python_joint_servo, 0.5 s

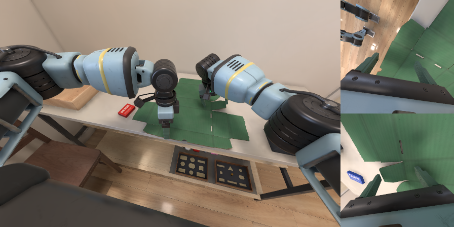R joints 120 -2 -91 40 67 -97 40, 682 -109 38, 11 -39 -91, 0 92 -39, 92. L joints 130 28 -98 104 99 -84 -1, 479 92 59, -7 -2 -100, 96 25 -8, 97. Torso joints 310. Base. Camera 220 18 429, 65 15 -74, 22 -98 0
right.servo_j([2.095, -0.031, -1.585, 0.701, 1.168, -1.700, 0.691])
right.gripper.move(0.092)
left.servo_j([2.269, 0.493, -1.706, 1.811, 1.729, -1.467, -0.014])
left.gripper.move(0.097)
torso.move(0.310)
base.move(0.000, 0.000, 0.000)

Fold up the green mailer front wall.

right.servo_j([2.085, 0.186, -1.405, 0.953, 1.400, -1.601, 0.344])
left.servo_j([2.297, 0.508, -1.723, 2.121, 1.463, -1.336, 1.109])
left.gripper.move(0.088)
